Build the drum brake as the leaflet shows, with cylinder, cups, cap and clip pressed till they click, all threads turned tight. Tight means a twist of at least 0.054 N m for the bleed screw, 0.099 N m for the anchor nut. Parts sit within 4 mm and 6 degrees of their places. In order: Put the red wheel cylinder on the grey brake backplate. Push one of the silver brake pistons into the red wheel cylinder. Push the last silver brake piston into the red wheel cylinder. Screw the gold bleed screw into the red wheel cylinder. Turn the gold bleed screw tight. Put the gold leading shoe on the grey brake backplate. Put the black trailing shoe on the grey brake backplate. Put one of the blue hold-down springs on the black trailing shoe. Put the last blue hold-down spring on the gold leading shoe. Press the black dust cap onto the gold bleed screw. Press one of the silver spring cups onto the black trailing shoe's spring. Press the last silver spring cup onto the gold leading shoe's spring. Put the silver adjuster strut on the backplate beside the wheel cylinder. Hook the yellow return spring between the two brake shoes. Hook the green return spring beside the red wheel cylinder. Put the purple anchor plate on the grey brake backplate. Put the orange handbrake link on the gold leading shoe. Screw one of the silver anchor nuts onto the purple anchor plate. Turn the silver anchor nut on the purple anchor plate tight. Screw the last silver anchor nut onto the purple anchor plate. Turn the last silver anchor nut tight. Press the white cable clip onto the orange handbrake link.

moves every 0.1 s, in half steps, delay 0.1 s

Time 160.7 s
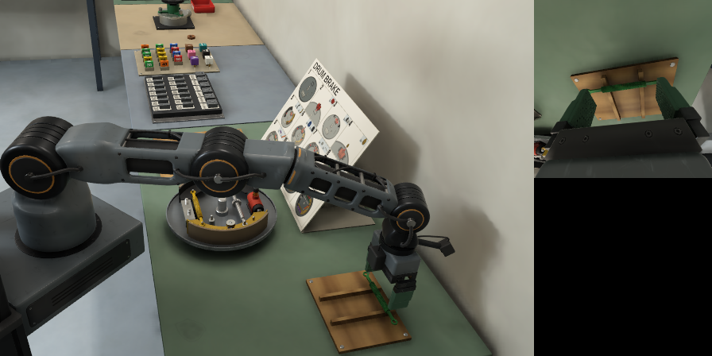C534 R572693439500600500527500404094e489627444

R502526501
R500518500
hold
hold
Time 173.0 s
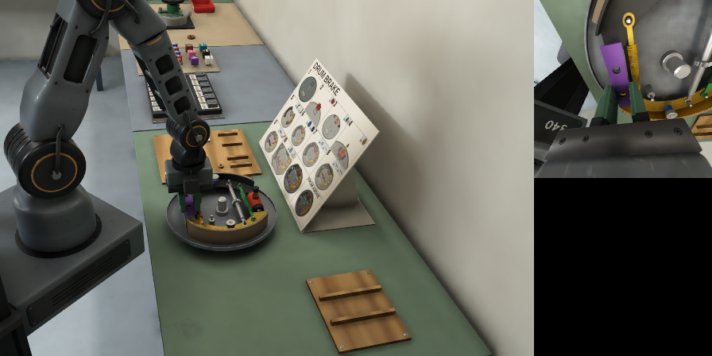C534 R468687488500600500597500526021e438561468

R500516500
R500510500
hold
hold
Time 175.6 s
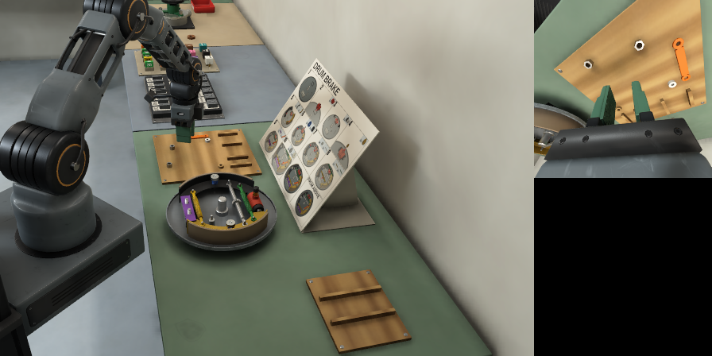C534 R457688567500600499512501599028e433587509

R485528604501454498500
R490532570503470500500
R496532532502486501500
R502522511
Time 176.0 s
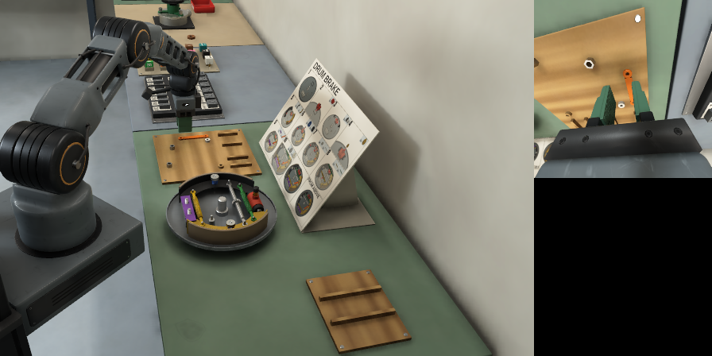C534 R453694592500600499475501597028e432606520

hold
hold
hold
hold
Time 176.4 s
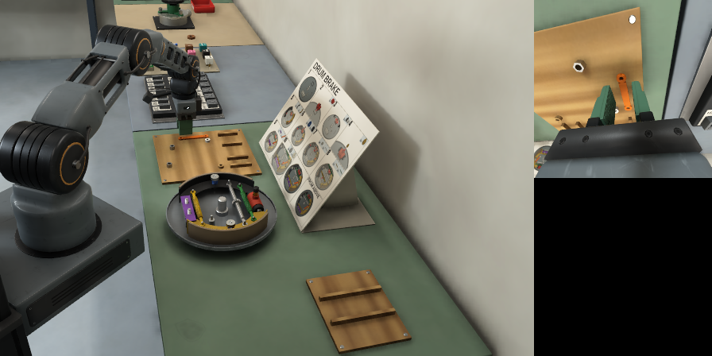C534 R453697593500600499473500596028e432610521

R500514500
R500528500
R500530500
R500522500
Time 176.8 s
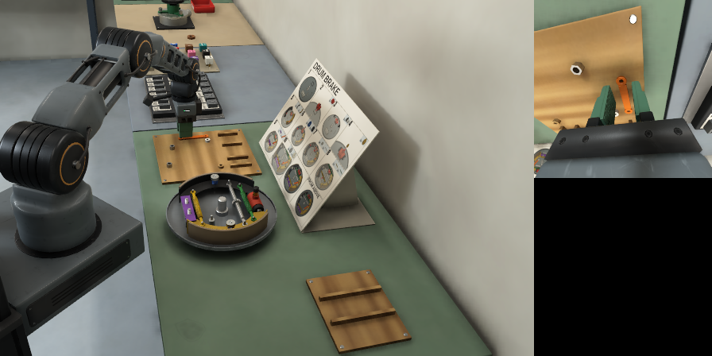C534 R454700593500600500474500596028e432612522

R500510500
hold
hold
R500500500500500500478
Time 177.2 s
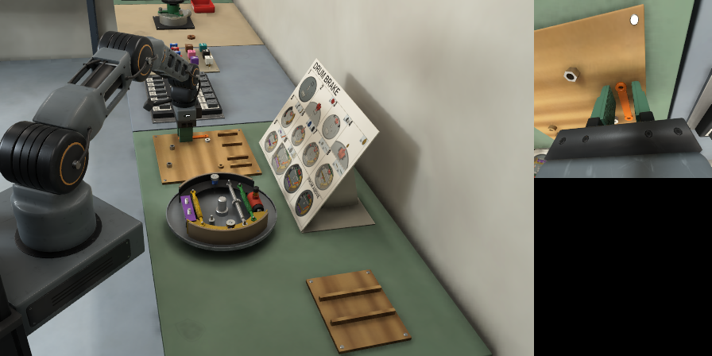C534 R453703593500600500474500596028e432613522

hold
hold
hold
hold
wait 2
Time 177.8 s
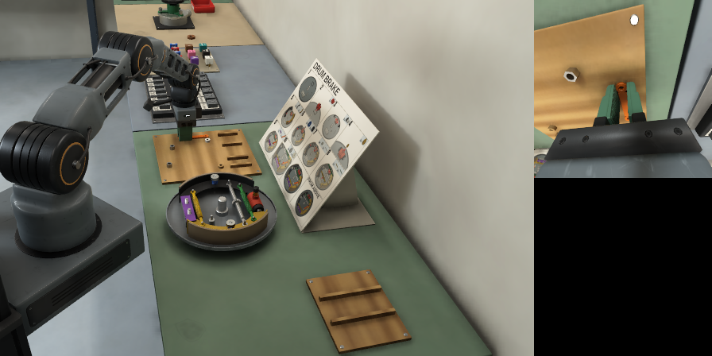C534 R453703593500600500474500596015e432613522

hold
R500482497500500500493
R503464490
R513454455500504500500
R524454418500510500500
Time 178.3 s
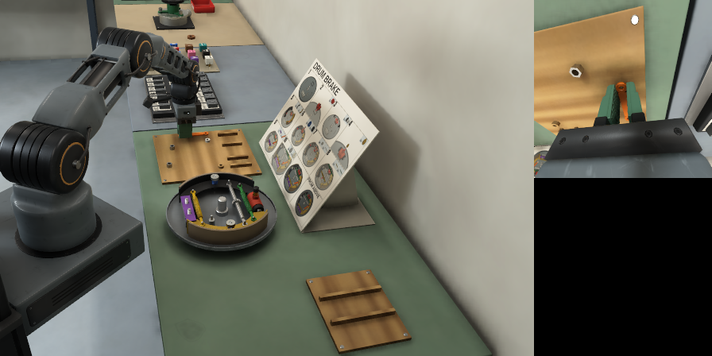C534 R453701593500600500474500596015e432610521

R530458400500512500500
R530466393500512500500
R530474393500510500500
R530476390497510500500
